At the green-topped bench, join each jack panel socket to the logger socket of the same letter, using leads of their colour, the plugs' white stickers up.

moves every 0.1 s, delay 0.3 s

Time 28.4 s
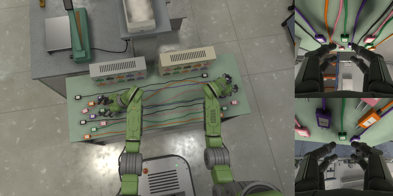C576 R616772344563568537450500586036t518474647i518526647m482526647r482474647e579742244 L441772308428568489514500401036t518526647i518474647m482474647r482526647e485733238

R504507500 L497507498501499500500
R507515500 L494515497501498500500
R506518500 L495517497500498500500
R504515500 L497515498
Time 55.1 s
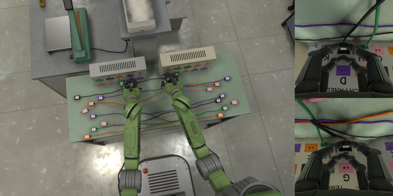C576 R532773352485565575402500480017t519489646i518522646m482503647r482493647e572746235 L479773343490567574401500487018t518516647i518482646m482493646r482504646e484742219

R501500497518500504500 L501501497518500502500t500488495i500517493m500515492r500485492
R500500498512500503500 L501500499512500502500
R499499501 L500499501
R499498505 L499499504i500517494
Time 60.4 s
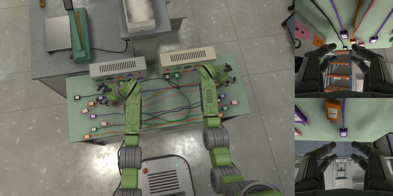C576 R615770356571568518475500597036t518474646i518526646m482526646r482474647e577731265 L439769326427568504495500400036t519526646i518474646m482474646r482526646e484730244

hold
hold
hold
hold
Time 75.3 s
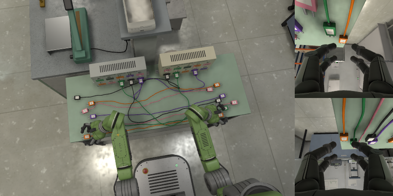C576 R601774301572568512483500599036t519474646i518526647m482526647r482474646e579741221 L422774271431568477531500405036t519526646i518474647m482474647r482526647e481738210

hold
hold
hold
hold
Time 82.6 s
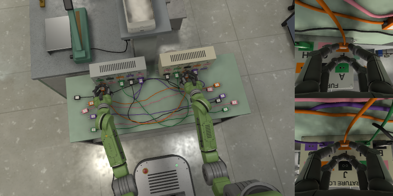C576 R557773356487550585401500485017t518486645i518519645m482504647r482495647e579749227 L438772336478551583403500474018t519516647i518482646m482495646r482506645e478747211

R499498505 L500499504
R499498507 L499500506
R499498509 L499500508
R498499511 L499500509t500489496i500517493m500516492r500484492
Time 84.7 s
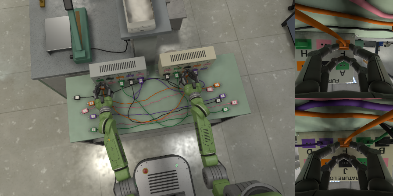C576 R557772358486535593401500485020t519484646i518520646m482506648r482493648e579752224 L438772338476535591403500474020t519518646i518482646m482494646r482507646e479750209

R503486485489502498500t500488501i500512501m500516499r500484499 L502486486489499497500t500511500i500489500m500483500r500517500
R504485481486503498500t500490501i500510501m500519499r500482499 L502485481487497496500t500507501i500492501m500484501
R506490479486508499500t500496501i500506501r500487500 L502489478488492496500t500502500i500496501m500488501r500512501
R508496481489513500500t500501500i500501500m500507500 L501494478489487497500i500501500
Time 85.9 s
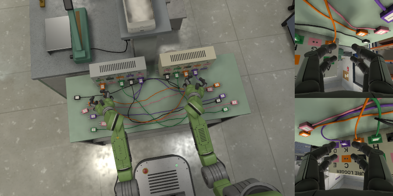C576 R567766346521564574404500528037t519474646i518527647m482526647r482474647e577745227 L437766321452564560422501437036t519526646i518474646m482474647r482526647e481743209

R513499497498520501500 L496499487499481499500
R513500497499520500500 L495499487499481499500
R513500497500519500500 L495499487499481499500
R512500496500519500500 L496500487500481500500
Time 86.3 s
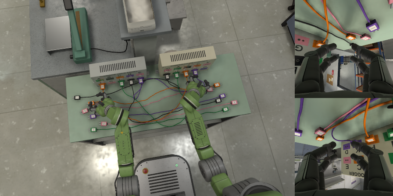C576 R572767344539568562415500553036t519474646i518526647m482526647r482474647e574742234 L434766315440568543442500418036t519526646i518474646m482474647r482526647e481741213

R512499496500520500500 L496500487500481500500
R513498496500520500500 L496499487500481500500
R513499496500519500500 L496499487500480500500
R511500496500519500500 L496500487500480500500
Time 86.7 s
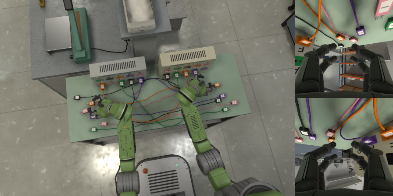C576 R578767343555568548434500575036t519474646i518526647m482526647r482474647e571740241 L432767309431568524467500405036t519526646i518474646m482474647r482526647e482739218

R510502497500519500500 L497502488500481500500
R508504497500519500500 L497505489500481500500
R506509497500519501500 L498509492500482500500
R503511498500518501500 L499511494500483500500
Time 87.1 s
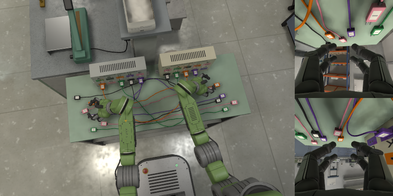C576 R584767341567568530459500591036t519474646i518526647m482526647r482474647e568736249 L430767304427568503496501400036t519526646i518474646m482474647r482526647e482736225

R501509498500514500500 L500509496500487500500
R501506498500509500500 L501506498500491500500
L501502498
hold
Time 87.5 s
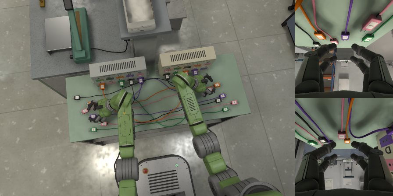C576 R586771340572568511485500599036t519474646i518526647m482526647r482474647e566731259 L429771300428568484522501402036t519526646i518474646m482474647r482526647e481734232

hold
hold
R503503499500501500500 L499502499500502499500
R507508498 L498505499500505499500
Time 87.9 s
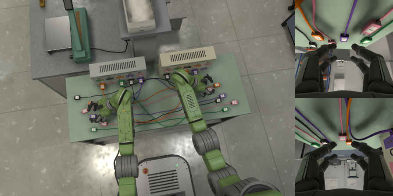C576 R586772340573568507490500600036t519474646i518526647m482526647r482474647e565729262 L429772300429568480527500404036t519526646i518474646m482474647r482526647e480733235

R509513498 L496510497500507500500
R508515497 L495515496500507500500
R505513498 L496516497
R502510499 L498513498500502500500
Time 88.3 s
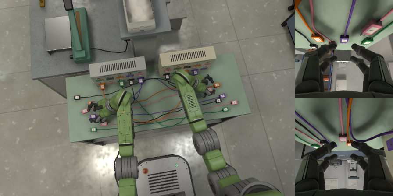C576 R588774339573568506491500600036t519474646i518526647m482526647r482474647e566730262 L429773300429569484523500403036t519526646i518474646m482474647r482526647e480734233

hold
R500501499 L500502499
hold
Li500499501
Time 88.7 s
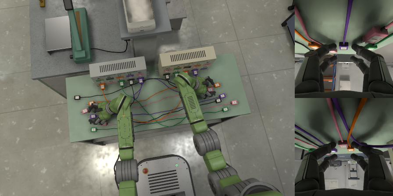C576 R590780339573568506491500600036t519474646i518526647m482526647r482474647e567732261 L427780299428569487517500401036t519526646i518474646m482474647r482526647e480737230

Rt500502500i500497500m500496500r500503500 Lt500498500i500502501m500503500r500497500
R500500499500501500500t500505500i500495500m500494500r500506500 Lt500495500i500504500m500505500r500495500
Ri500495500 Li500505500m500505500r500495500
R500500499500500500500t500505500i500495500m500494500r500506500 Lt500495500i500506500m500505500r500495500
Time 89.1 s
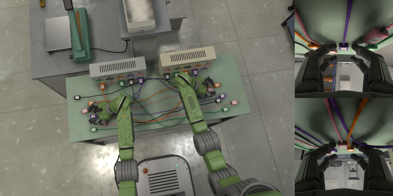C576 R590780339573568506491500600036t519474646i518526647m482526647r482474647e567732261 L427780299428569487517500401036t519526646i518474646m482474647r482526647e480737230

Rt500505500i500495500m500494500r500506500 Lt500496500m500505500r500495500
Rt500505500i500495500m500494500r500506500 Lt500496500i500505500m500505500r500495500
Rt499500500i500494500m500494500r500506500 Lt500496500i500506500m500505500r500494500
Rt500499500m500494500r500506500 Lt500495500i500506500m500505500r500494500
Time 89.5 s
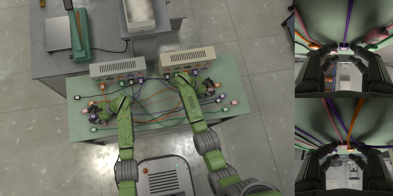C576 R590780339573568506492500600026t519479646i518522647m482519647r482481647e567732261 L427780299428569488517500401026t519520646i518478647m482480647r482520647e480737230

Ri500493500m500494500r500506500 Lt500501500i500501500m500505500r500494500
R501500499i500493499m500494499r500506499 Lm500505500r500494500
Ri500492499m500494500r500506500 Lm500505500r500494500
Ri500492499m500494500r500506500 Lm500505500r500494500
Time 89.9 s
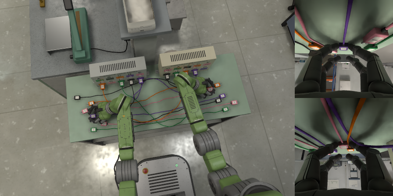C576 R590780339573568506492500600025t518479647i518520648m482513647r482487647e567732261 L427780299428569488517500401021t519517647i518481647m482485647r482514647e480737230

Ri500492499m500495500r500505500 Lt500499500m500505500r500495500
Ri500491498m500493499r500507499 Lm500505500
Ri500491498 Lt500490497i500515495m500512494r500487494
Rt500503499i500494498m500495498r500505498 Lt500482492i500527488m500524486r500475485
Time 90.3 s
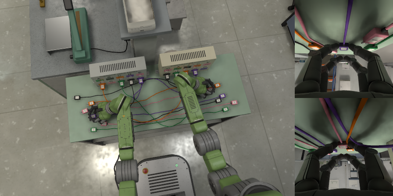C576 R590780339573568506492500600023t519478647i518517648m482507648r482493648e567732261 L427780299428569488517500401023t519519647i518480647m482491647r482507647e480737230

Rt500513496i500481492m500482491r500518491 Lt500475488i500536480m500533477r500466476
Rt500523491i500468483m500470481r500530481 Lt500476488i500535481m500531479
Rt500528487i500461476m500463473r500537474 Li500535481m500532479
Ri500462477
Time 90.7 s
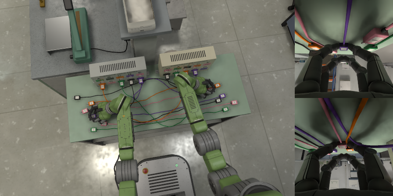C576 R590780339573568506492500600023t519477647i518516648m482506648r482494648e567732261 L427780299428569488517500401018t519516646i518483646m482494646r482504646e480737230

R500499499t500523490i500466481m500467478r500533478 L501499499
R500494499t500514494i500480490m500475486r500525486 L501494499
R499487499500499500500t500510496i500486494m500481490r500519490 L501487500500501500500t500482492i500528487m500524485r500474484
R496480499500495500500 L503480501500504500500t500489496i500518493m500515492r500483491
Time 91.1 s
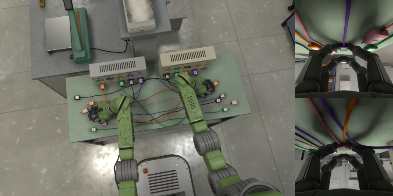C576 R590780339573568506492500600010t518483646i518508645m482504647r482495647e567732261 L427780299428569487517500401017t519516646i518483646m482495646r482504646e480737230

R492475499500490500500 L507475503500508500500i500517494m500514493r500484492
R487473499500485500500 L512472506500513500500t500489496m500515493
R483473499500482500500 L517470509500516501500
R479474499500481500500 L521471512500517501500
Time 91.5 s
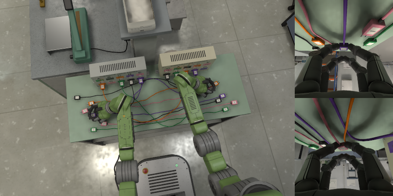C576 R589774339572568510486500599010t518482646i518509646m482505648r482495648e567731260 L428774300428569490513500401018t519516646i518483646m482494646r482504646e481736229

R476474500500481500500 L523472514500517500500
R474476501500481499500 L523474515500517500500
R474477501500481500500t500512495i500484492m500478488r500521488 L524477515500518500500
R475481500500481500500t500510496i500485493m500480490r500520490 L525483515500518500500
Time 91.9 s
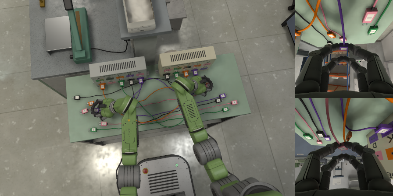C576 R580762340567569529460500592010t518482646i518509646m482505648r482495648e566733252 L436761305427568508489500401018t519517646i518482647m482494646r482504646e483735225

R476486500501480500500 L524490515500518500500
R479493501500480500500 L524495515501518500500
R481497502500481500500 L524499515501517499500
R480499502500481500500 L524500515500517499500
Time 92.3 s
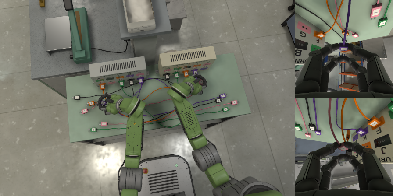C576 R570754341558569545439500579010t518482646i518509646m482505648r482495647e566733246 L445754312431568524466499406018t519517646i518482647m482494646r482504646e485734223

R478500501500481500500 L524500515500518500500
R477500500500480500500 L525500515500518500500
R476499500501480500500 L525499515500518500500t500487495i500519492m500517491r500482490
R475499500501481501500 L524499514501518500500t500489495i500518493m500515492r500484491
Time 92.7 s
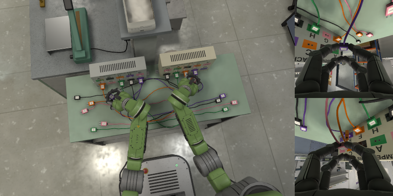C576 R559753342540569561416501555010t518482646i518509646m482505648r482495648e567736240 L457752320441569543440500420018t519517646i518482647m482494646r482504646e486735221

R474500500500481501500 L524500514501518500500r500484492
R473499500500480500500 L524500513500518500500t500486494i500521491m500519490r500481489
R472499501500480500500 L523499513500518499500t500489496i500517494m500515493r500484492
R472500502500480500500 L519499513500518499500
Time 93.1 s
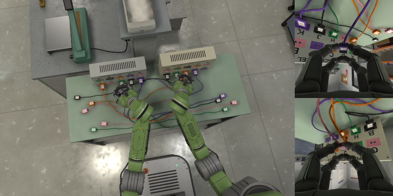C576 R548753343521568570404500528010t518482646i518509646m482505648r482495648e569738236 L468753328455568557421500438018t519517646i518482646m482494646r482504646e487736220

R475501503500481500500t500512495i500484492m500478488r500521488 L514500512501518500500t500487495i500519492m500517491r500482490
R482503505500484501500t500514494i500480490m500475486r500525486 L509503510501517500500t500488496i500517494m500516493r500484492
R490506506500488501500t500512495i500484492m500478488r500521488 L505506508500516500500
R496506504500493500500t500510496i500486493m500480489r500519490 L503506506500512500500
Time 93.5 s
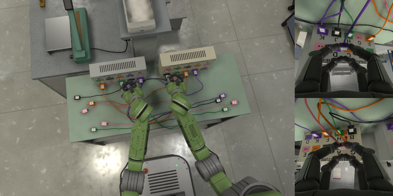C576 R535753344500568573400501499010t518482646i518509646m482505648r482495648e569738235 L478753334472569567408500462018t519517646i518483646m482493646r482504646e487736220

R499504502500497500500 L500504503500507499500
L500501500500504499500
hold
L500499499
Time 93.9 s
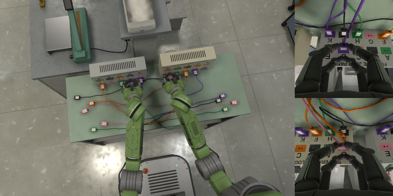C576 R531755346488569572401500484010t518482646i518508645m482505648r482495647e570739236 L480755338486568572402500481018t519517647i518482647m482494646r482504646e485737220

hold
hold
R501495496
R502491491
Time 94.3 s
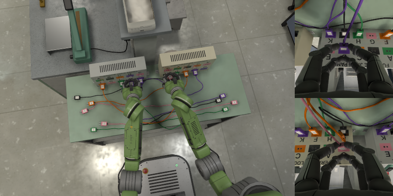C576 R531755347488569572401500483010t518482646i518508645m482505648r482495647e570739236 L480755338488569572401500483018t519516647i518482647m482494646r482504646e485737220

R504487484
R508486480501501500500
R515490480500505500500t500512496i500484493m500478489r500521489
R521495483500509500500t500515494i500481490m500475486r500525486
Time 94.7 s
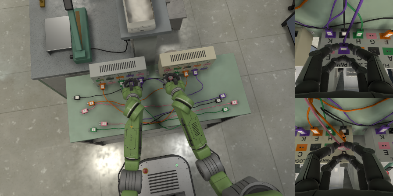C576 R531753344488569572401500483010t518482646i518508645m482505648r482495647e570739235 L480756338488569572401500483018t519516647i518482647m482494646r482504646e485737220

R527498489500514500500t500517493i500478488m500472483r500528483
R532499495500518500500t500520491i500474485m500469480r500531480
R535499500500519500500t501522490i500471483m500466477r500534478
R535500504500519500500t501524488i500469480m500463474r500536475
